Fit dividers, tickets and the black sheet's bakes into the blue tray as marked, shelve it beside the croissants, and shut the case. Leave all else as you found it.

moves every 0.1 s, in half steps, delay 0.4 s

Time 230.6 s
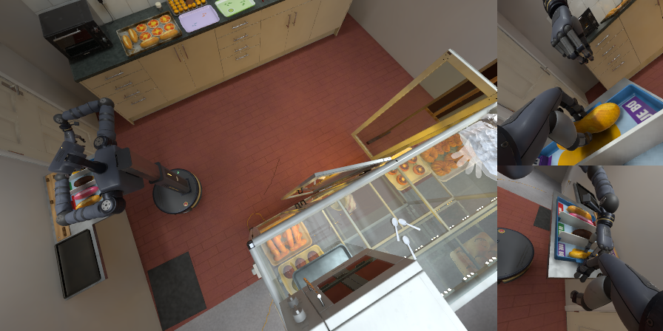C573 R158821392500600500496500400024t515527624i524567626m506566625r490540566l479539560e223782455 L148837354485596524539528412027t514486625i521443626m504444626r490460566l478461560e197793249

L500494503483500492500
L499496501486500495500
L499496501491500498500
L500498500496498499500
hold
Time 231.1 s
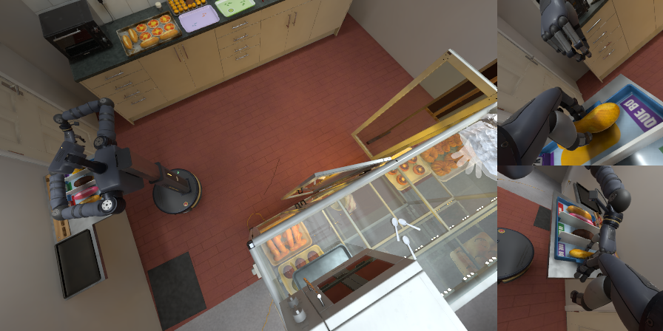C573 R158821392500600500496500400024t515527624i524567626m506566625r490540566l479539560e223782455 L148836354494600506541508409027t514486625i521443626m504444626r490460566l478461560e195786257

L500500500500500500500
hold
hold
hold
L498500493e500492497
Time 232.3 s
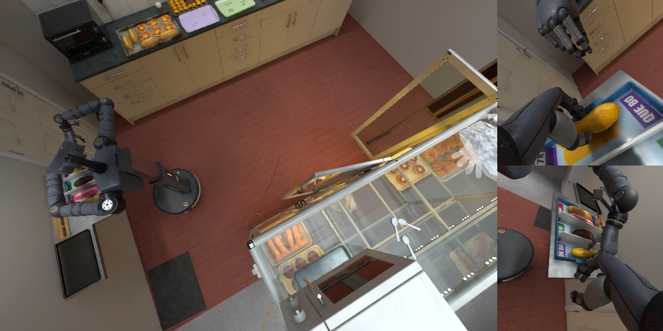C573 R158821392500600500496500400024t515527624i524567626m506566625r490540566l479539560e223782455 L147836352497600498543500410027t514485625i521443626m504444626r490460566l478461560e195783260

L495510487e500520494
L498512493e500520497
L500508497499500501500e500516500
Re500502500 L500506500e500508503
hold
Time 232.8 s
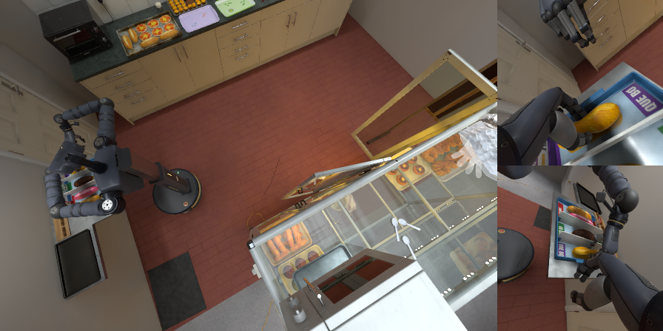C573 R158821392500600500496500400024t515527624i524567626m506566625r490540566l479539560e223782455 L145837347499600495545496411027t514485625i521443626m504444626r490460566l478461560e195784258

hold
hold
hold
Lt499506500i499493501m500493500
hold
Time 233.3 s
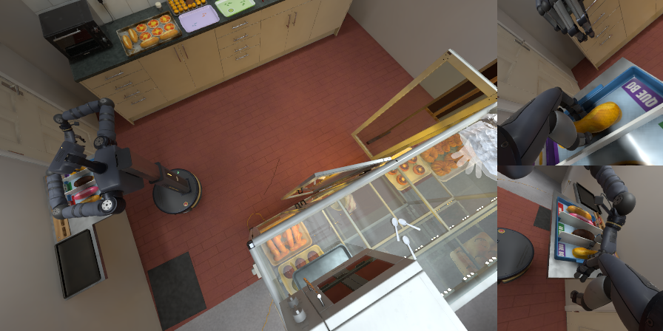C573 R158821392500600500496500400024t515527624i524567626m506566625r490540566l479539560e223782455 L145840346499600495545496411027t514485625i521443626m504444626r490460566l478461560e195787258

Li500493500m500492500
Li500493500m501493500
Li500495500m501491500
Li500499499m501491500
hold
Lt500502499i500503498m500494502
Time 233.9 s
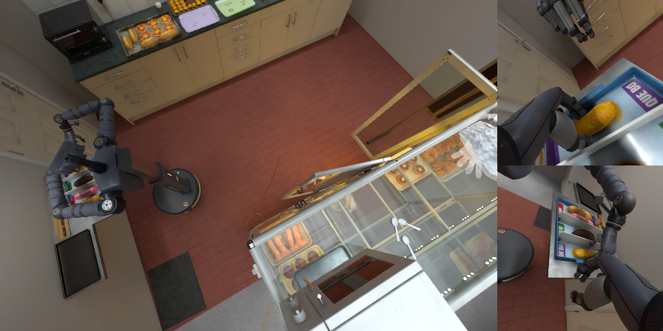C573 R158821392500600500496500400024t515527624i524567626m506566625r490540566l479539560e223782455 L145839346498600495545496411038t513491625i521437627m504438625r490460566l478461560e195787258

Lt500504499m499499503
Lt499507499i500501500m498504502
Lt499510499m498507501
Lt500508499m499507500
Lt500508500
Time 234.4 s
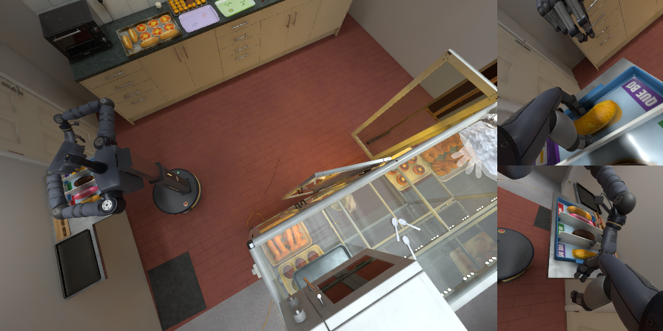C573 R158821392500600500496500400024t515527624i524567626m506566625r490540566l479539560e223782455 L145839346498600495546496411041t513490625i521435626m505432624r490460566l478461560e195787258

Lt499505500m501498501
Lt498501501m502492501
Lt499495501m503493499
Lt499491501m503493499
Lt501490500m502493499
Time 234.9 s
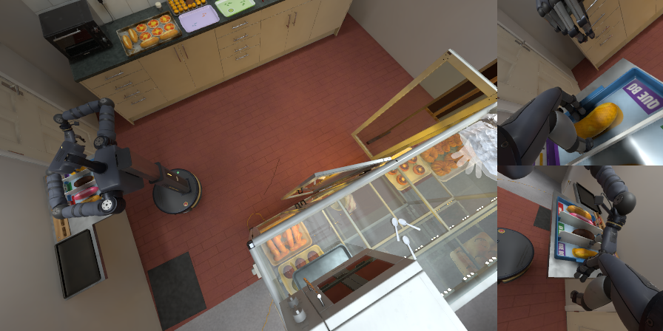C573 R158821392500600500496500400024t515527624i524567626m506566625r490540566l479539560e223782455 L145839347498600495545496411043t513496624i521436626m503441625r490460566l478461560e195787258

Lt501497500m500491501
Lt501502499m497491503
Lm496494503
Lm496499503
Lt501502500m497504502
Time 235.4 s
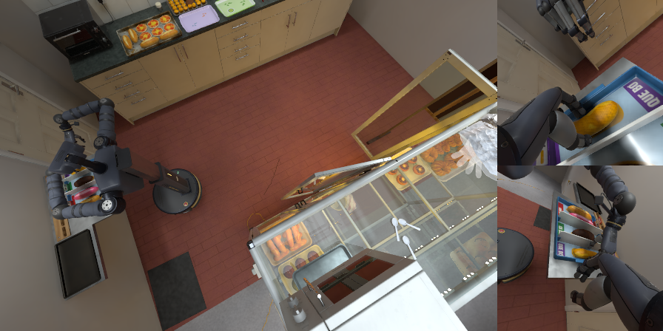C573 R158821392500600500496500400024t515527624i524567626m506566625r490540566l479539560e223782455 L145839346498600495546496411037t512488625i521436626m506435623r490460566l478461560e195787258

Lt501504500m499507501
Lt501504500m501506501
Lm503504500
Lt500503500m503500499
Lt500503500m503493499
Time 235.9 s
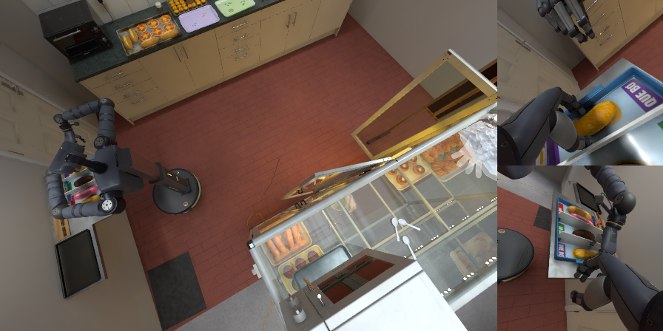C573 R158821392500600500496500400024t515527624i524567626m506566625r490540566l479539560e223782455 L145839346498600495545496411040t513490624i521436626m502434626r490460566l478461560e195787258

Lm503493499
Lt500501500m502493499
Lt500500501m500492500
Lt500499501m497491502
Lm496491504
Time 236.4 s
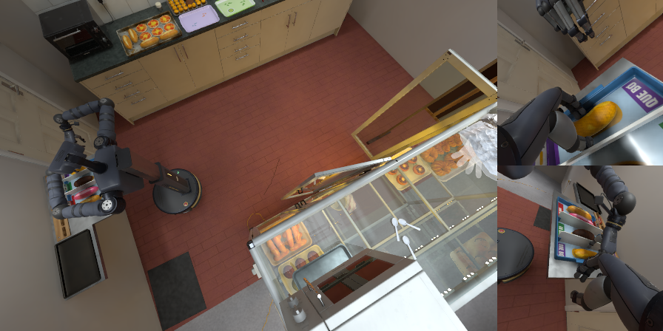C573 R158821392500600500496500400024t515527624i524567626m506566625r490540566l479539560e223782455 L145839346499600495545496411041t513494624i521436626m505438625r490460566l478461560e195787258

Lt500501500m496496503
Lt500503499m496500502
Lt500506499m498503502
Lt500507498m500505501
Lt500507498m503504501
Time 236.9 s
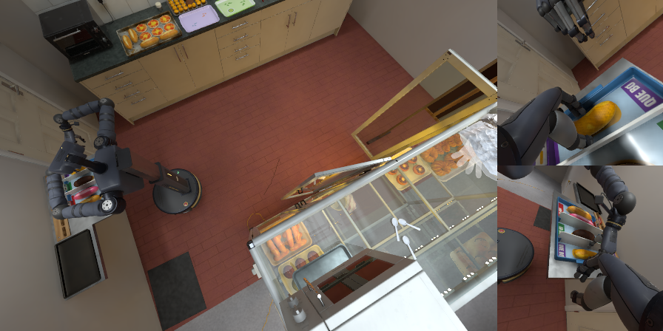C573 R158821392500600500496500400024t515527624i524567626m506566625r490540566l479539560e223782455 L145839346498600495545496411043t514492625i521436626m504433625r490460566l478461560e195787258

Lt500505499m503502500
Lt499502498m503498499
Lt498500499m503493499
Lm503493499
Lt498501500m501492500
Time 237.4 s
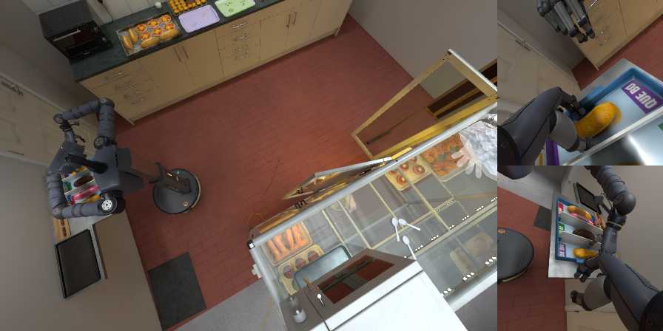C573 R158821392500600500496500400024t515527624i524567626m506566625r490540566l479539560e223782455 L145839347498600495545496411041t514494624i521436626m503440626r490460566l478461560e195787258

Lt499501500m498490502
Lt499500499m496488503
Lm496490504
Lt500500499m496494503
Lt500502500m497497503
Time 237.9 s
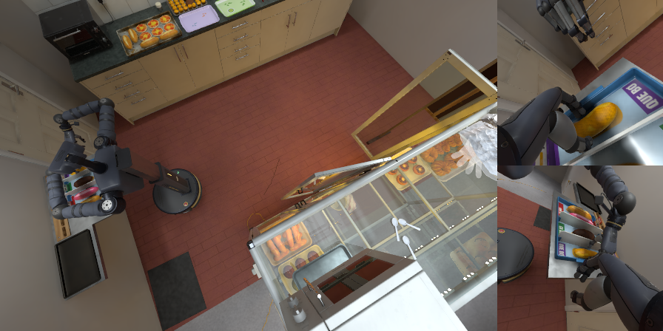C573 R158821392500600500496500400024t515527624i524567626m506566625r490540566l479539560e223782455 L145839346498600494546496411041t513492623i521436626m506437623r490460566l478461560e195787258

Lm498500502
Lt500501500m501501502
Lm503501502
hold
Lt500501500m503498501
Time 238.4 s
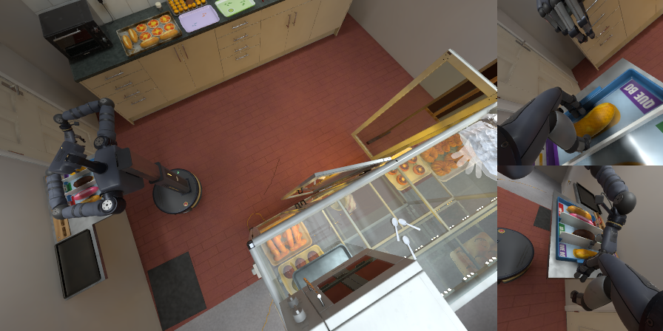C573 R158821392500600500496500400024t515527624i524567626m506566625r490540566l479539560e223782455 L145839346498600495545496411039t511489622i521436626m502434625r490460566l478461560e195787258

Lm503496500
Lm503494499
Lm501493499
Lm498493499
Lm496492501
